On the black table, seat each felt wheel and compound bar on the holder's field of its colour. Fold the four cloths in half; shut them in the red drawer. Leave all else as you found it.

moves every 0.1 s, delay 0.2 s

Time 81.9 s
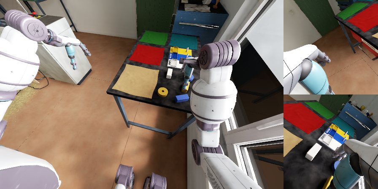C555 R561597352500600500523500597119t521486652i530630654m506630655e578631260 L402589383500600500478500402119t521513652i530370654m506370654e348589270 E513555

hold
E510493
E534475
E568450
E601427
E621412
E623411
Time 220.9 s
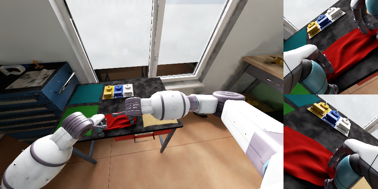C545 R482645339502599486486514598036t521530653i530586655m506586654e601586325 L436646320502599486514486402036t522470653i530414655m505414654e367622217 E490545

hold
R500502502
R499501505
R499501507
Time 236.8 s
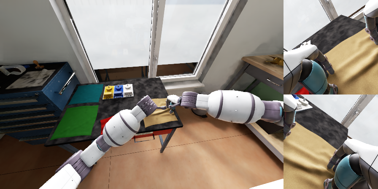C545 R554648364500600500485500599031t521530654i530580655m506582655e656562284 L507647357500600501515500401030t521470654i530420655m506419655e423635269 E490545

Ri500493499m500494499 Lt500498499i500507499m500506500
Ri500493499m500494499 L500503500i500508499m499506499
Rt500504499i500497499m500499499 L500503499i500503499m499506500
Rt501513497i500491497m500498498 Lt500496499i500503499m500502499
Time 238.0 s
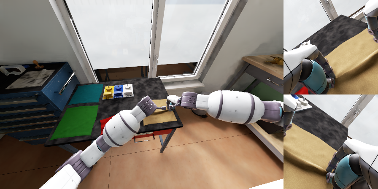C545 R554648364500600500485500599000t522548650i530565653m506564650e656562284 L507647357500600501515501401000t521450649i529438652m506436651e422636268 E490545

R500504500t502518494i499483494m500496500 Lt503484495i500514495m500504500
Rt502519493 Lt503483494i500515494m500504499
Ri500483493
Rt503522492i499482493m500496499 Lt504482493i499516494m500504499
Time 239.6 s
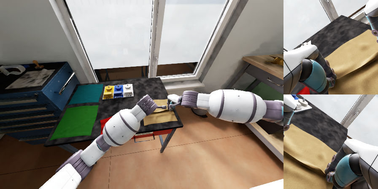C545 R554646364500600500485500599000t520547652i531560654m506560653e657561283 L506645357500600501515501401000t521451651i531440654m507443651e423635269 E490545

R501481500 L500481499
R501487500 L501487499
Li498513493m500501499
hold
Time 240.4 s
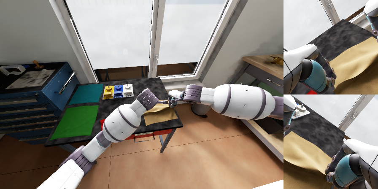C545 R554636364500600500485500599000t520547652i531560654m506560653e658558282 L507636357500600500515500401000t521449651i531438654m506442652e425633273 E490545

Lt499505501i500499501
Lm500497502
hold
Lt501492497i499506497m500502499
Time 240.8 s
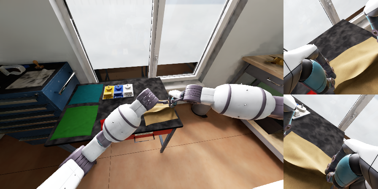C545 R554636364500600500485500599000t520547652i531560654m506560653e658558282 L507635357500600500515500401000t521452651i531436654m505438653e425633273 E490545

Lt503481493i499513494m501506497
Lt503477491i499515493m501508496
Lt502486495i499509496m501504498
Lt501495498i498504498m500501500
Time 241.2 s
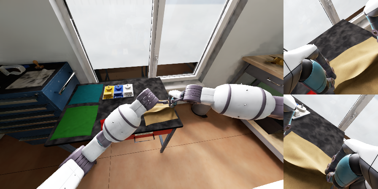C545 R554636364500600500485500599000t520547652i531560654m506560653e658558282 L507636357500600500515500401000t520449650i531439654m506439653e425633273 E490545

Lt500503501i497499500m500498501
Lt500506501i499498501m499497501
Li500498501
Lm500499500
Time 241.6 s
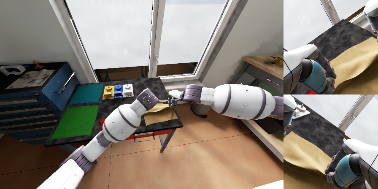C545 R554636364500600500485500599000t520547652i531560654m506560653e658558282 L507636357500600500515500401000t520450651i531437654m506438653e425633273 E490545

Lt501494498i500505498m500502499
Lt502483495i499512495m501506498
Lt500506502i499498501m500499501
Lt500506502i499496501
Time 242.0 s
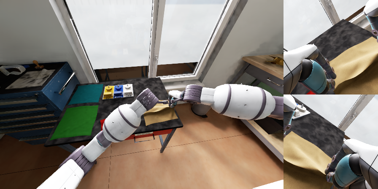C545 R554636364500600500485500599000t520547652i531560654m506560653e658558282 L507636357500600500515500401000t520452651i531438654m506437653e425633273 E490545

Lt500503502
hold
Lt501498501
Lt501497500i500501500
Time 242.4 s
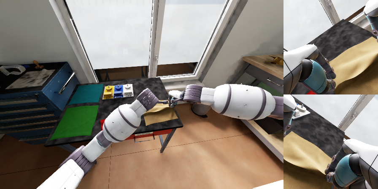C545 R554636364500600500485500599000t520547652i531560654m506560653e658558282 L507636357500600500515500401000t520455653i530435655m506436654e425633273 E490545

Lt501496500i500501500
Lt501495500
Lt501498500i499503499m500501500
Lt501489496i499510496m500504498
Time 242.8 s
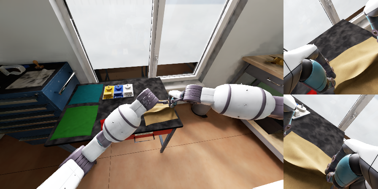C545 R554636364500600500485500599000t520547652i531560654m506560653e658558282 L507636357500600500515500401000t521451653i530435655m506436654e425633273 E490545

Lt502484494i499513495m501505497
Lt501491497i500507498m500502499
Lt501500500i500502500m500499501
Li500501500
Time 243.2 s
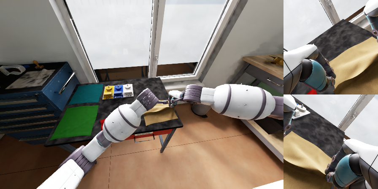C545 R554636364500600500485500599000t520547652i531560654m506560653e658558282 L507636357500600500515500401000t521449652i530436654m506439653e425633273 E490545

Lt500500499i500501499m500499500
hold
hold
hold
Lt501498500
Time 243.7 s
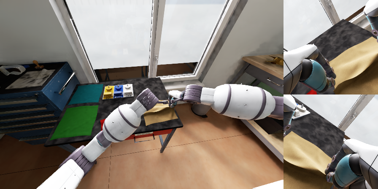C545 R554636364500600500485500599000t520547652i531560654m506560653e658558282 L507636357500600500515500401000t521451652i530436655m506437654e425633273 E490545

Li500502499
hold
hold
Lt501498500
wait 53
R500501500
R500502500 L501501499t501503500i499498500m500495501
R500504500 Lt501512501i500490501m500486501
R500506500 L502502498t501516500i500484501m500477501
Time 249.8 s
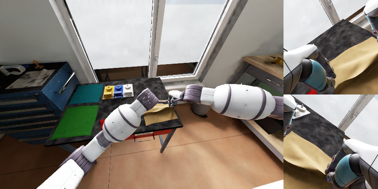C545 R554636364500600500485500599000t520547652i531560654m506560653e658558282 L507636357500600500515500401000t521450653i530436654m506437654e425633273 E490545

R500508500 L502502497t500517500i500481500m500483500
R500509500 L503503495i500486500m500489500
R500510500 L503504496
R500510500 L503505496
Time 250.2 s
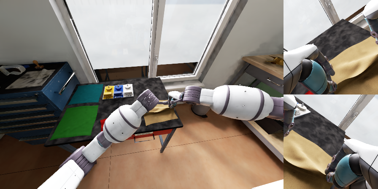C545 R554639364500600500485500599000t520547652i531560654m506560653e658559282 L507636356500600500515500401025t522464653i530421655m506417655e425634272 E490545

R500510501 L502506498
R500510501 L501506499
R500509500 L500507500
R500507500 L499507500
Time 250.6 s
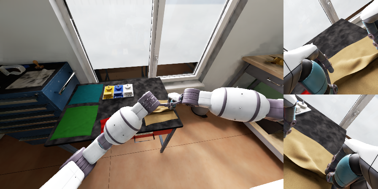C545 R554643364500600500485500599000t520547652i531560654m506560653e657560283 L508638355500600500515500401036t521470653i530414655m506414655e426635271 E490545

R500504500 L499506500
R500503500i497483492 L500506500
Rt503516494i498494498m500501499 L500506500
Rt502500499i499509501m500512501 L500506500
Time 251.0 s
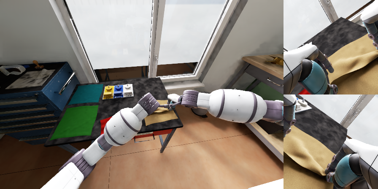C545 R555646364500600500485500599000t520547652i531560654m506560653e657562283 L508641355500600500515500401037t521470653i530413655m506414655e425635270 E490545

Rt501488501i499518501m500515500 L500506500
Rt502484501i499521500m500520501 L500506500
Rt501485502i499517500 L500506500
Rt500494501i499508500m500508501 L500504500
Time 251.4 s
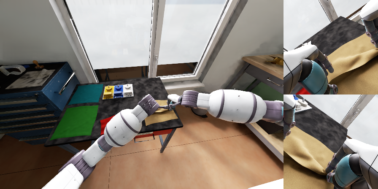C545 R555646364500600500485500599001t521546652i530567655m506569654e657562283 L508643355500600500515500401037t521470653i530413655m506413655e425636268 E490545

Rt500499500i500501499 L500503500
Ri500499500 L500502500
hold
hold
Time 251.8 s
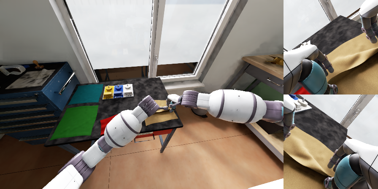C545 R555646364500600500485500599030t521533654i529583655m506583654e657562283 L508645355500600500515500401037t521470653i530413655m506413655e425636268 E490545

hold
R500501500 L500502500
R500504500 L500504500
R500506500 L500506500
R500507500 L500506500
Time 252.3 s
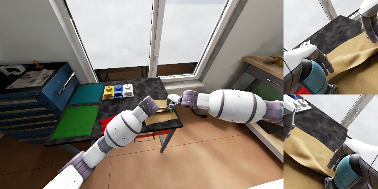C545 R555646364500600500485500599028t522534653i529582655m506583654e657562283 L508646355500600500515500401037t521470653i530413655m506413655e425637267 E490545

R500506500 L500506500
R500506499
L500504500m500499500
R501504500i501500500 Lt500501500
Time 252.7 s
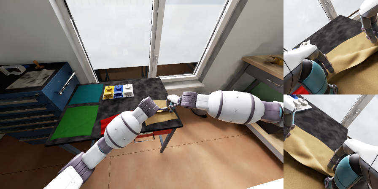C545 R554648365500600501485499599028t522534653i529582655m506582654e656563284 L508647355500600501515501401036t521470653i530414655m506414654e425637267 E490545

Li499500500
L500503500
Lt500501501m500499501
R500503500
Rt499502500i500496500m500497500 Lt500498501i500504500m500503501
Rt499504500i500495500m500495500 Lt500495500i500505500m500505500
Ri500494500 L500503500t500494500i500506500m500505500
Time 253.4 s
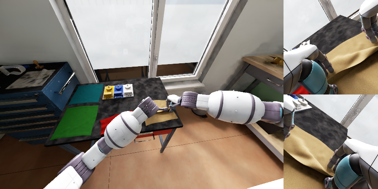C545 R554648364500600500485500599028t522534653i530582655m506582654e656563283 L508647355500600500515500401036t521470653i529413655m506413654e425637267 E490545

Rt500504500i500493499m500495500 Lt500493500i500506500m500501500
R500504499t500504500i500498499m500495500 Lt500498500i500506500
Rm500495500 Lt500499499i500506500
Rt500504500m500495500 L500503501i500506500
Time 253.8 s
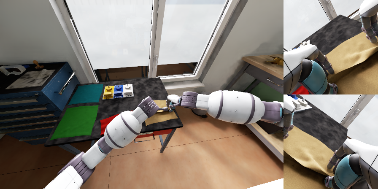C545 R554648365500600501485499599021t521538653i530580655m506577654e656563283 L508647355500600500515500401030t522468654i529419655m506417655e425637267 E490545

Rt500504500m500495500 Li500507499m500499500
Rt500504500i500501500m500497500 Li500508499
Rt500506499m500500499 Li500508499
Rt501507499 Li500508499
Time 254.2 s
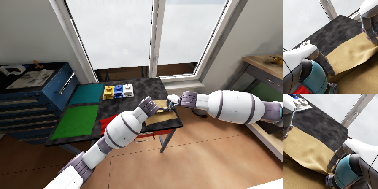C545 R554648364500600500485500599016t521540653i530578654m506573655e656563283 L508647355500600500515500401027t522467653i530424655m506416655e425637267 E490545

R501503500 Li500508499
Ri500498500m500498500 Li500509499
Rt502515495i500491497m500494498 Lt500499500i500504499m500501500
Rt503525491i500485495m501491497 Lt500489498i500510496m500504499
